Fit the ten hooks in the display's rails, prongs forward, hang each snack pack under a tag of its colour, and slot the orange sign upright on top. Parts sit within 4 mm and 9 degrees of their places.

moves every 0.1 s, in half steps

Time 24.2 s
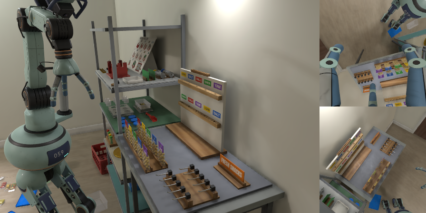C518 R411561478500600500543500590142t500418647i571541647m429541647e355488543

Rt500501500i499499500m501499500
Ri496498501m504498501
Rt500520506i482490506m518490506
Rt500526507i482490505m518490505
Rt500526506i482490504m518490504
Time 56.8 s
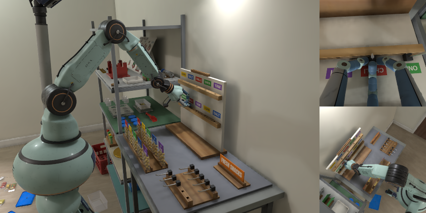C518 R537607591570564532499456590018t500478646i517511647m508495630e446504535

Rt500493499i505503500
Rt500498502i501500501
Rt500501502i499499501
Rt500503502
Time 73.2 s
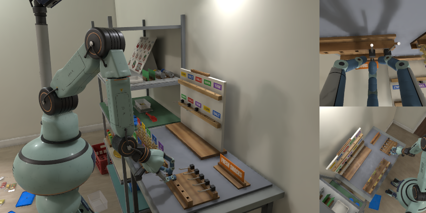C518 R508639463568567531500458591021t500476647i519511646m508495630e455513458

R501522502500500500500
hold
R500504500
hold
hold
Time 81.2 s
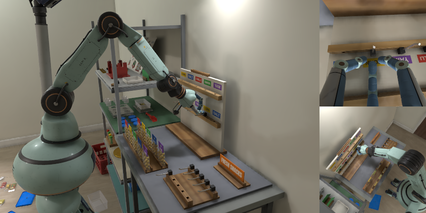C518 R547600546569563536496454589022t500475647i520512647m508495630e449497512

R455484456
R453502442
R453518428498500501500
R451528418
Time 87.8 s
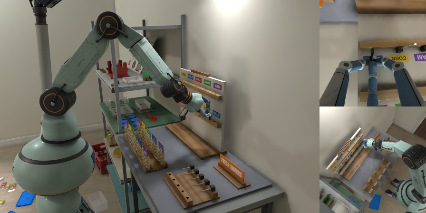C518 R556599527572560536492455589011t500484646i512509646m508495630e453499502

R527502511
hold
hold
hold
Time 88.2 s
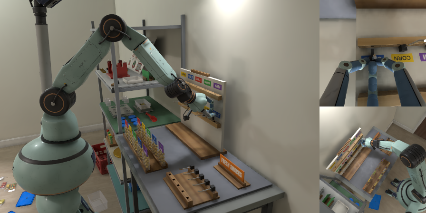C518 R559600528572559536492455589011t500484646i512509646m508495630e454500503

hold
R504502502
R506504505
R506506505498498501500
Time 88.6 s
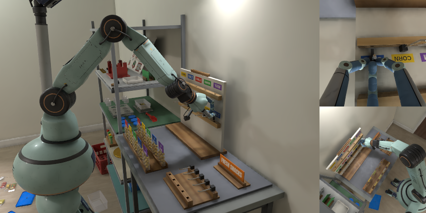C518 R560600529572559536492455589011t500484646i512509646m508495630e455501503

R505508504
R504510502
R503510501
R503510501
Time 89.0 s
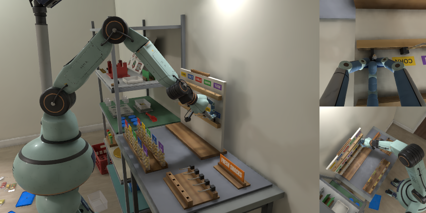C518 R561602529572560536492456589011t500484646i512509646m508495630e456502503

R501510502498500501500
R501510502498500504500
R503510501497500507500
R503510501497500507500
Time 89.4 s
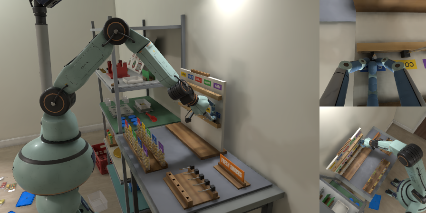C518 R561605529569563535493457590011t500484646i512509646m508495630e458504504

R501512502
R501512502499500503500
R500510500
hold
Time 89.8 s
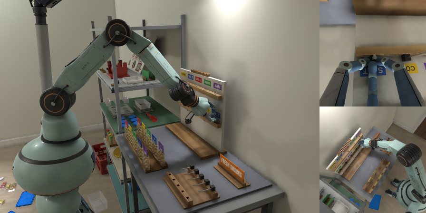C518 R561607530568564535494457590011t500484646i512509646m508495630e459505504

hold
hold
Rt500487500i508504499
Rt500489498i507504499
Rt500490498i507504499
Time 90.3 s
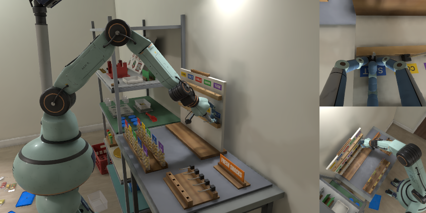C518 R561607530568564535494457590019t500476645i516510645m508495630e459505504

Rt500496500i506503500
Rt500501502i502501501
Ri500499501
Rt500504502i499499501
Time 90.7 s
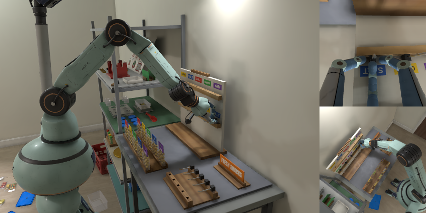C518 R561607530568564535494457590024t500474646i521513646m508495630e459505504

hold
Rt500501500
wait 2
Rt500499500
R497498499
R487482495
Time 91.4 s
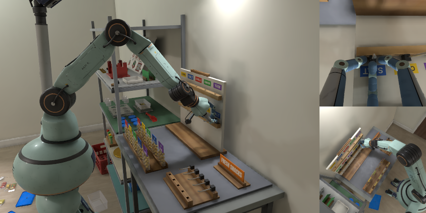C518 R561607529568564535494457590022t500476647i520512646m508495630e459505504

R475466488
R471464476
R475474464
R483492451
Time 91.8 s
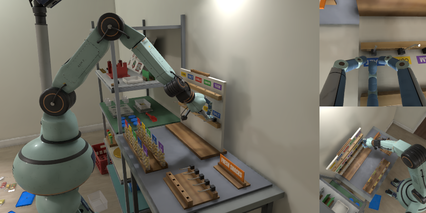C518 R556600525569564535494457590022t500475647i520512646m508495630e453499502

R491508438
R498522423500502500500
R502534411499502503500
R506544403499502503500
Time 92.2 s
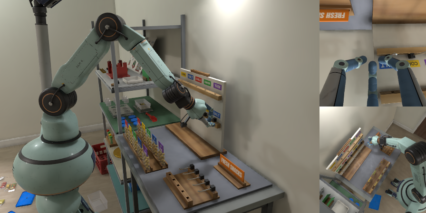C518 R555604509568565534495457590022t500475647i520512646m508495630e454500494

R511546403
R511550403498504501500
R511550403498504501500
R511552403499504503500
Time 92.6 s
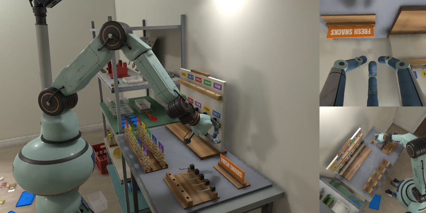C518 R557615488568565533497458591022t500475647i520512646m508495630e461508483

R511552403499504503500
R509550404
R510546408498502501500
R508542412
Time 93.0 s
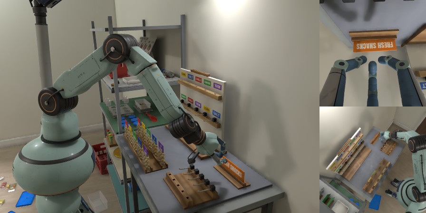C518 R559626466568567531499458591022t500475647i520512646m508495630e465519471

R507536425500502500500
R505530436
R502520453
R501510473
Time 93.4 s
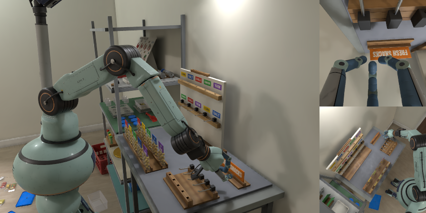C518 R560632452568567531500458591022t500475647i520512646m508495630e467527462

hold
hold
hold
B495500500
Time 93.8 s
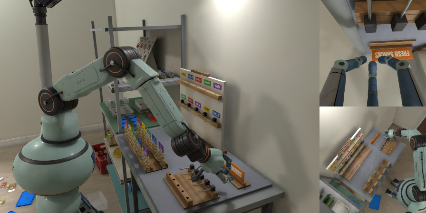C518 R560632451568567531500458591022t500475647i520512646m508495630e467528461

B483500500
B468501500
B458501500
B457501500
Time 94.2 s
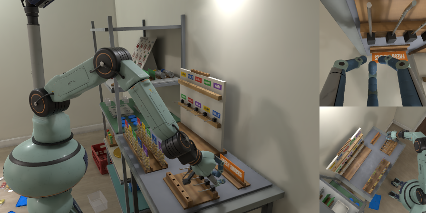C518 R549633447568567531500458591022t500475647i520512646m508495630e456528457

B467500500
B483500500
hold
hold
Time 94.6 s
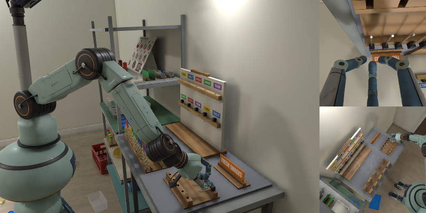C518 R540632444568567531500458591022t500475647i520512646m508495630e447527454

hold
hold
hold
hold
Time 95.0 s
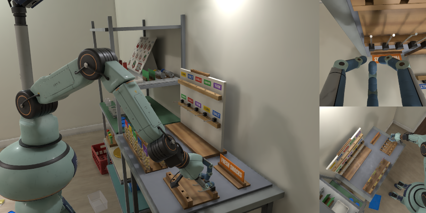C518 R541632444568567531500458591022t500475647i520512646m508495630e448528454

hold
R507514503
R512526504
R512534504
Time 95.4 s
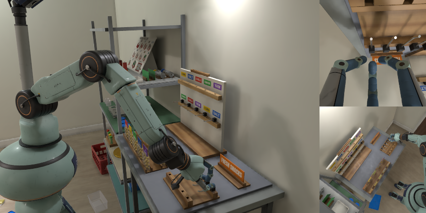C518 R542635444568567531500458591022t500475647i520512646m508495630e449530454

R507532503
R503528501
R503522501
hold
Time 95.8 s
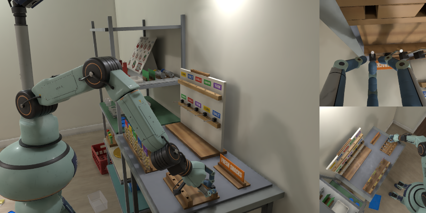C518 R544641445568567531500458591022t500475647i520512646m508495630e451535453

hold
hold
hold
Rt500509500i493496500
hold
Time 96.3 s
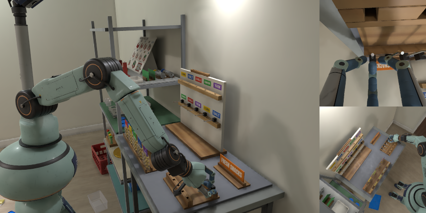C518 R544642445568567531500458591020t500477647i519511647m508495630e451535453

hold
hold
Rt500503499i497497500
Rt500504499i497496499
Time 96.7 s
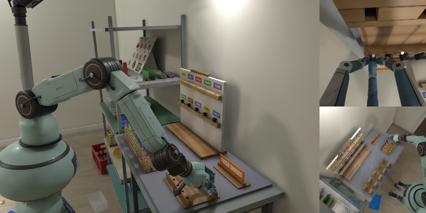C518 R544642445568567531500458591013t500483647i514509647m508495630e451535453

Rt500506498i496495498
Ri495494497
Rt500507497i495493497
Ri495492496
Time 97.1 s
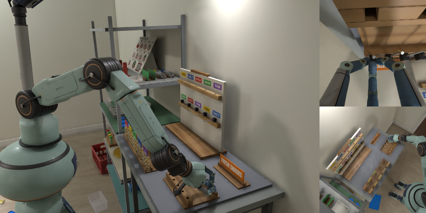C518 R544642445568567531500458591011t500485647i514509647m508495630e451535453

hold
hold
R500478500
R500454500
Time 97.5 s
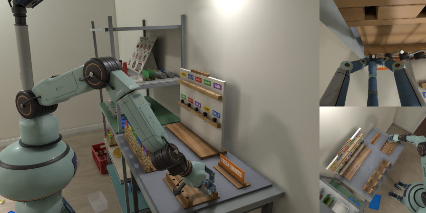C518 R544640445568567531500458591011t500485647i514509647m508495630e451534454

R498436508
R498430521
R495426542
R493426561
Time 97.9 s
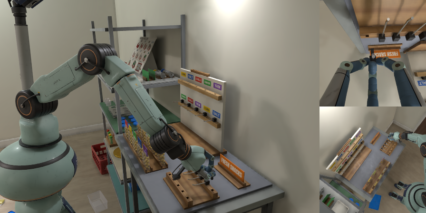C518 R543625449568567530500458591011t500485647i514509647m508495630e447522458

R490430577
R487438584
R485442588500498500500
R485446588
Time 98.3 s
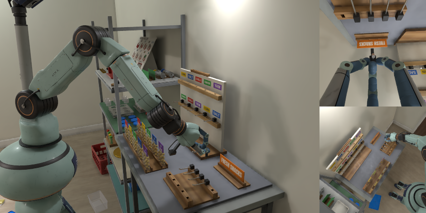C518 R540611467568567530500459591011t500485647i514509647m508495630e441509470

R483450592
R483454595
R482456597502498499500
R479458597
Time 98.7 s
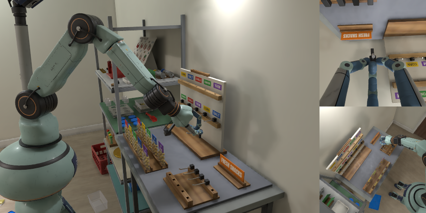C518 R536601488568566531499458591011t500485647i514509647m508495630e433499481

R478460595
R479460597500498500500
R479460597
R476462596502498499500
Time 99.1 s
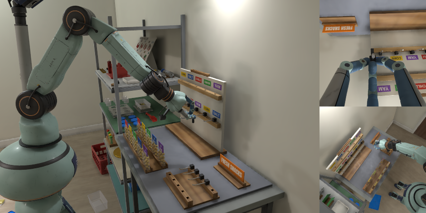C518 R532592508568566532498458591011t500485647i514509647m508495630e426492491

R476464596501498497500
R476464599
R476466599502498499500
R476466599
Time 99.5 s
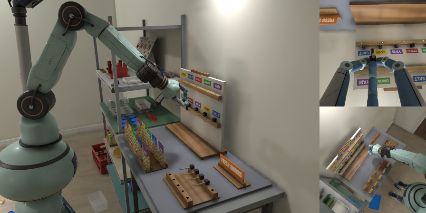C518 R527584530569565533497458591011t500485647i514509647m508495630e418488499

R475468597502498499500
R476468599501498497500
R476468599
R476468599500498500500
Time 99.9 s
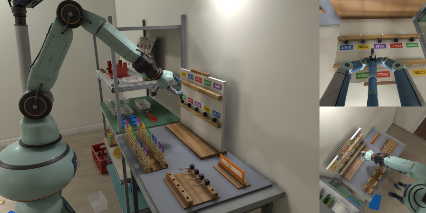C518 R521577551569564533496458590011t500485647i514509647m508495630e413486505

R478470598
R478470598
R479472600501498502500
R481472603
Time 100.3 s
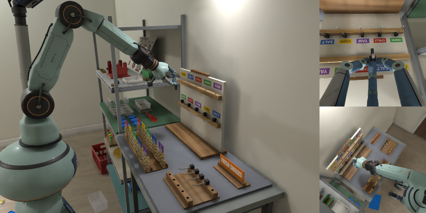C518 R516570573569564534495457590011t500485647i514509647m508495630e410487512

R486474600
R491474603500496500500
R500478599
R511484594
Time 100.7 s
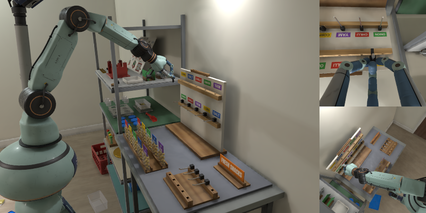C518 R515565595568565535494458590011t500485647i514509647m508495630e412491521

R526490577502500499500
R540496558
R545502537
R541504520
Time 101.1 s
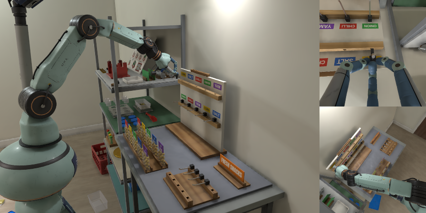C518 R522564608568565535494457590011t500485647i514509647m508495630e419499530

R525502507
hold
R500500500
hold
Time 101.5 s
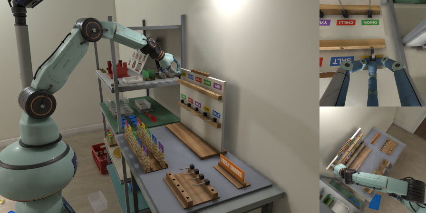C518 R525564609568564535494457590011t500485647i514509647m508495630e421501531

hold
hold
R503500501500502500500
R506502501
R508504504500502500500
